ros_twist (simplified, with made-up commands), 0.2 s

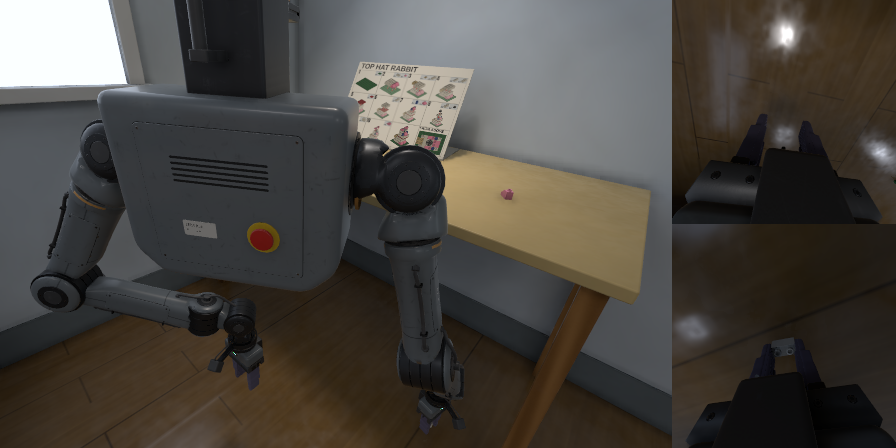R 189 -433 45, 0 -1 -100, 72 -69 0, 30. L 76 83 258, -1 0 -100, -50 -86 0, 46. Base. Camera -464 -213 1026, 88 13 -46, 17 -98 5

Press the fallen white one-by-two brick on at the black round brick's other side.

right_twist: {linear: {x: -0.055, y: 0.041, z: 0.211}, angular: {x: 0.00, y: 0.00, z: 0.00}}
right_gripper: {position: 0.000}
left_twist: {linear: {x: 0.000, y: 0.000, z: 0.000}, angular: {x: 0.00, y: 0.00, z: 0.00}}
left_gripper: {position: 0.046}
cmd_vel: {linear: {x: 0.000, y: 0.000}, angular: {z: 0.00}}
